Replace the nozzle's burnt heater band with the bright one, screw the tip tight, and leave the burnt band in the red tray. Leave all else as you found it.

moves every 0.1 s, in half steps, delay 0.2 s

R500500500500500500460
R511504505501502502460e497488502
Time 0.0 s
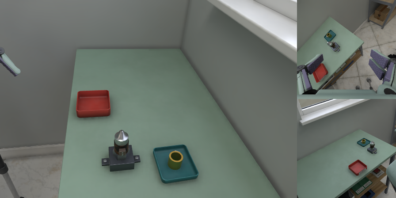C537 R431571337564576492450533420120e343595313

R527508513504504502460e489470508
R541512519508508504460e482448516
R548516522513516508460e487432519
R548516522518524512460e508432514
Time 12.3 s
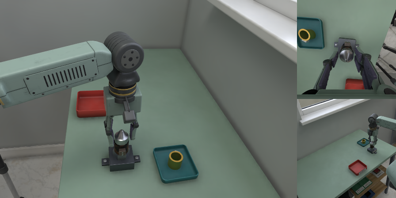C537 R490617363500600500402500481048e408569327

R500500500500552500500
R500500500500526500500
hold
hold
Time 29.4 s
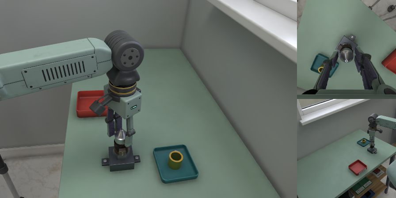C537 R490616363500600500430500572048e407565328

R500500500500500500460
R500500500500500500460
R500500500500498500460
hold
R500500500500500500500
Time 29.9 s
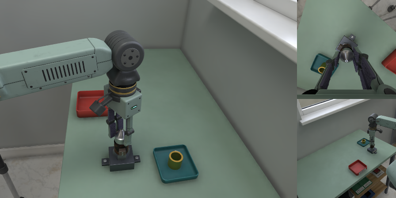C537 R490616363500600500430500572037e407565328

hold
hold
R500500500500498500500
R500498500500484500500
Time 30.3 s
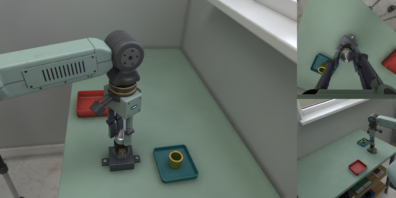C537 R490616363500600500430500571037e407565328

R500496500500464500500
R500494500500432500500
R500494500500404500500
R500496500500390500500e512534489
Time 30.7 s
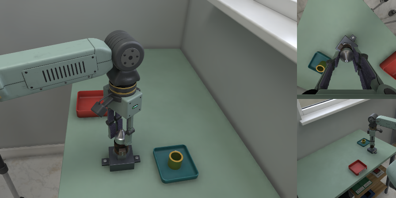C537 R490616363500600500422500563036e408566328

R500496500500386500500
R500496500500388500500
R500496500500384500500
R499496498500384500500
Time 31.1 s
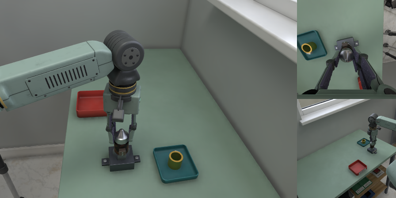C537 R490616363500600500401500484036e410574325

R499496498500386500500e506514498
R499496498500386500500e503502500
R500496500500386500500
R500496500498388501500e501498502
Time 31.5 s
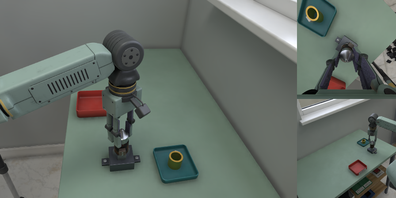C537 R490616363500600500446500416036e411578325

R499496498498384501500e500492503
R499496498500386500500
R500496500500390500500e500492503
R500498500498418501500
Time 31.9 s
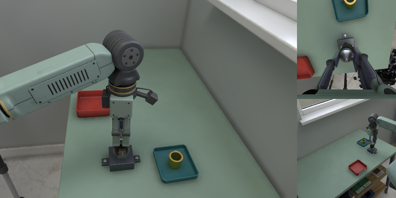C537 R490616363500600500514500401036e411578324

R500494500498446501500e501488504
R500494500500474500500
hold
hold
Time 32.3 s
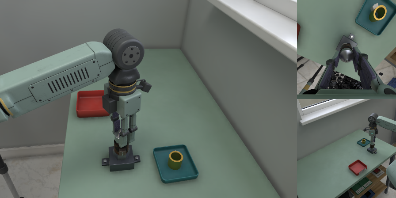C537 R490615363500600500570500429036e411576325

R500500500500500500500
R500496500
R500480500
R500460503500502500500
R501446512500508500500
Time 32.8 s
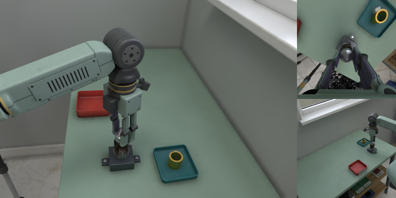C537 R490614363500600500571500430036e411577325

R503444528500516500500
R504468546500524500500
R506498563500528500500
R506532567500532500500
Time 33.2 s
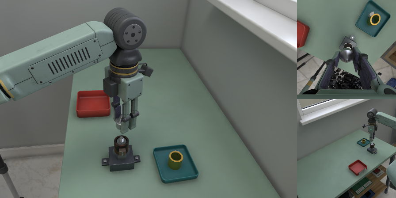C537 R490604369500600500563500422036e414570329

R508554569500536500500
R507568561500538500500
R506572553502536499500
R504574539502534499500
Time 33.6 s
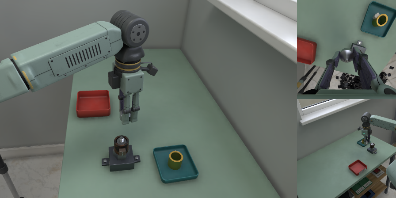C537 R492614383500600500542500409036e419571333

R502570530502530499500
R501564522500526500500
R501558514500520500500
R500550507
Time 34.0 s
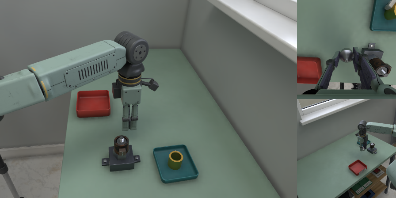C537 R492629390500600500521500402036e422575333

R501540502500504500500
R500528500
R498520501
R500510500
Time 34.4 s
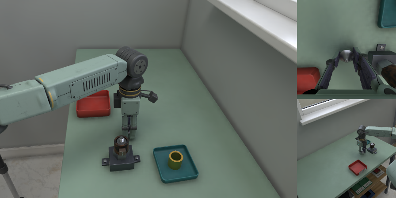C537 R493637390500600500515500401036e423578333

hold
hold
R500502500499500498530
hold
R500502500
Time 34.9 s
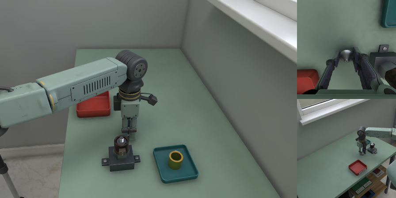C537 R493639391499600500516500401036e424579332

hold
hold
hold
hold
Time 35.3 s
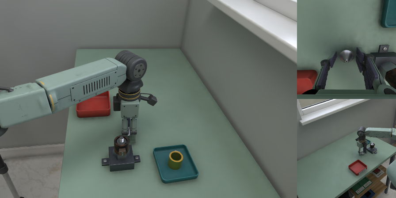C537 R493640391500600500516500401060e423579332

hold
R500490500
R500470500
R499446498502500499500
R498426497502500496500
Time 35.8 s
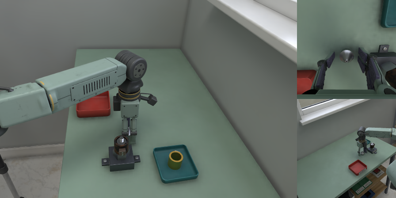C537 R493639391500600500516500401067e423579332

R496412491502500489500e473470493
R492404481502500476500e458492473
R485408469505500466500e438504456
R481418457506500464500
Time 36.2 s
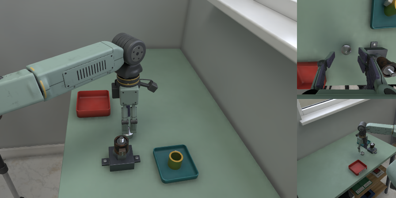C537 R492625390504600501516500401067e420573332

R476428446506500464500
R472438434506500464500
R472460427507500465500
R475484422507500468500
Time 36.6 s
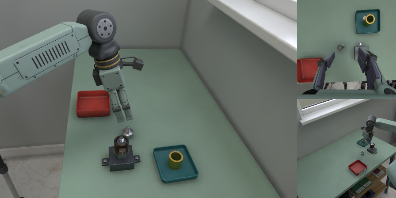C537 R488607381530595504516499401067e404573323

R484514427507500468500e396564459
R496544444505500469500
R507562465504500475500
R517566485503500483500
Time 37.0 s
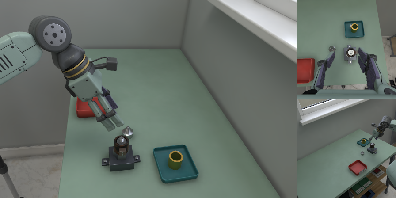C537 R483602366552585508515500401067e382583313

R519562496501500492500
R518554502
R517544503
R512536503
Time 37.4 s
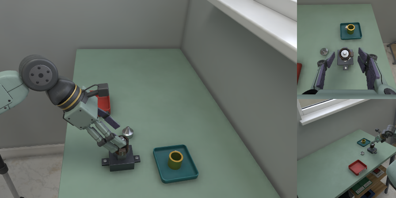C537 R486617361563577510516500401067e375598309

R507522503
hold
R500502500
hold
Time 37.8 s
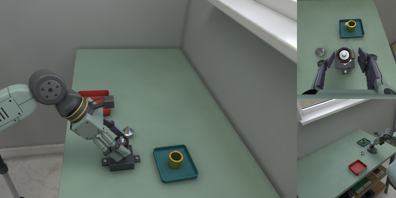C537 R488623362563577510516500401067e376600309

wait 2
R500500500499500498460
R500500500499500498460
R500500500500500500460
R500500500501500502460
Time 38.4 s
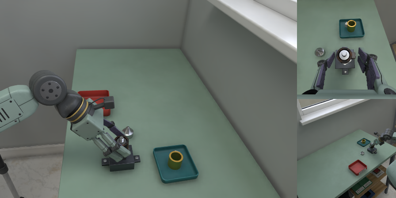C537 R488623362564577510516499401063e376600309

R500500500500500500460
R500500500500500500490
R500500500500500500490
R500500500500500500490
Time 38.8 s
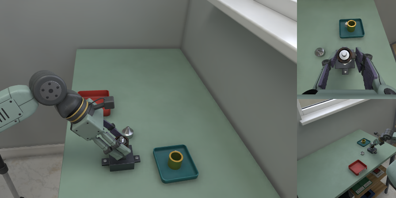C537 R488623362564577510516500401051e376600309

R500488500
R500470500
R500448500
R500434500
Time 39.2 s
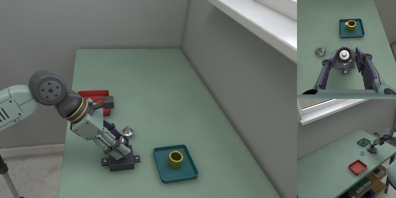C537 R488623362563577510515500401051e376600309

R495432514500502500500
R486442535500506500500
R473462562500514500500
R462482584500522503500
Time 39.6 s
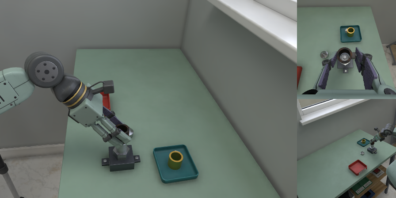C537 R488609364563577509514500401051e378590311

R458496599500528503500
R457508600501530502500
R457516600501532502500e574436540
R456522599501532502500e609470545
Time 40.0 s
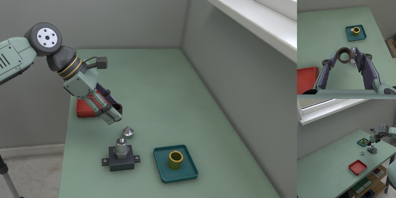C537 R480606382563578498498499400051e386575316

R456526603501532502500e631478558
R460530598502532499500e636482575
R459532597500530497500e625466595
R461534590499528498500e602452607
